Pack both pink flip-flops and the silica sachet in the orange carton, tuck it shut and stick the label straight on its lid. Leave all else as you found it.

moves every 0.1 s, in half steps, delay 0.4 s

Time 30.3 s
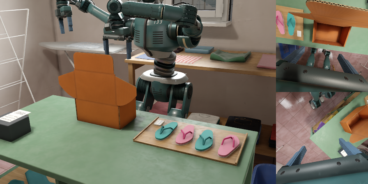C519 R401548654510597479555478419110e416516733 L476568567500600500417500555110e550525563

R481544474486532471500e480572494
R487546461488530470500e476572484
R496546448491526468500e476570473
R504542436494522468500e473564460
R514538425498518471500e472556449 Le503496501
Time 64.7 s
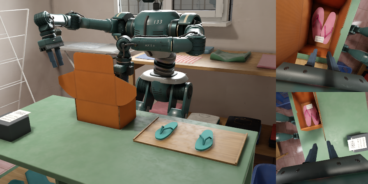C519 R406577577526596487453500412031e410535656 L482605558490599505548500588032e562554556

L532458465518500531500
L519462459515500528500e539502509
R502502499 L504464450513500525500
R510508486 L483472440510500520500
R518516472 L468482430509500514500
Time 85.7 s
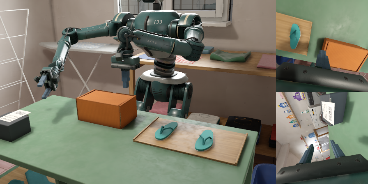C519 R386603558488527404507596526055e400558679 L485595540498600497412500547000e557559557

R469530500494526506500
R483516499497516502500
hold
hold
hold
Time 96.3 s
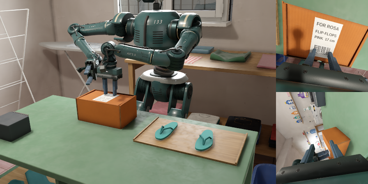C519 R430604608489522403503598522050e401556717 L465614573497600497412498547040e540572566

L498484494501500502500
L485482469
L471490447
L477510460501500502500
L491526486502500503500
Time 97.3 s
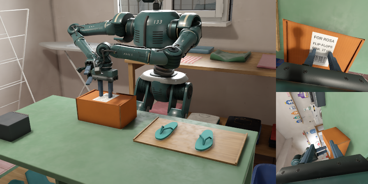C519 R430604608489522403503598522050e401556717 L460614566497600498412498547040e536569567

L500484496503500501500e501484494
L482482469
L469490444
L476510458501500502500
L492524484500500504500
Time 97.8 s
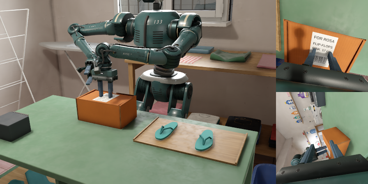C519 R430604608489522403503598522050e401556717 L460614566499600496412501547040e535569567

L502520499
L500512500499500498500
L500512500498500494500
L502512499497500495500
hold
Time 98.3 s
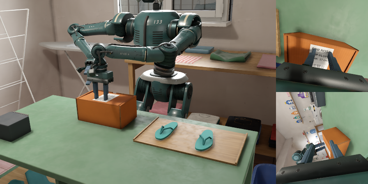C519 R430604608489522403503598522050e401556717 L456614557497600498412499547040e532566568

hold
L502490499501500497500
L504470500501500497520
L520450502
L542446502
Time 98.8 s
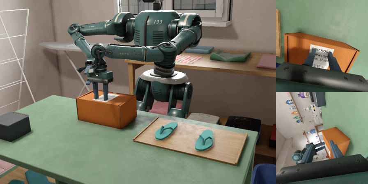C519 R430604608489522403503598522050e401556717 L456614557499600496412501547040e530565569

L561450499
L577456499e571480462
L584458499e584460461
L585458500e587448466
L584460501e581448475
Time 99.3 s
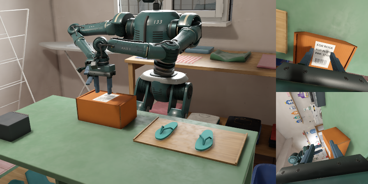C519 R430604608489522403503598522050e401556717 L461605557500600496412502547059e534563566

L577462501e575462484
L559470500e556480491
L538482500e534480497
L517492501
hold
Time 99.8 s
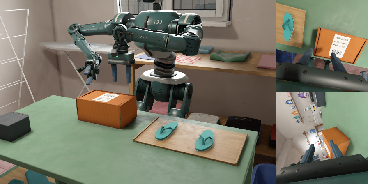C519 R430604608489522403503598522050e401556717 L483593557500600495412502547060e556553557

L502500499
hold
hold
hold
hold
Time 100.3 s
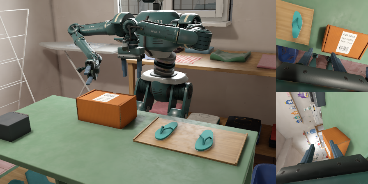C519 R430604608489522403503598522050e401556717 L492588557500600496412502547060e565548556

hold
hold
hold
hold
hold
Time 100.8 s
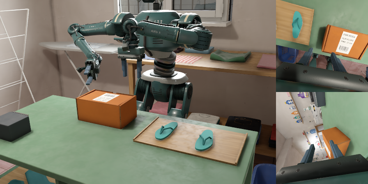C519 R430604608489522403503598522050e401556717 L492588557500600496412502547060e565548556

hold
hold
hold
hold
hold
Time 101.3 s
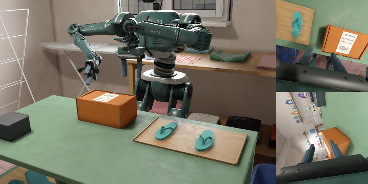C519 R430604608489522403503598522050e401556717 L492588557500600496412502547060e565548556

done
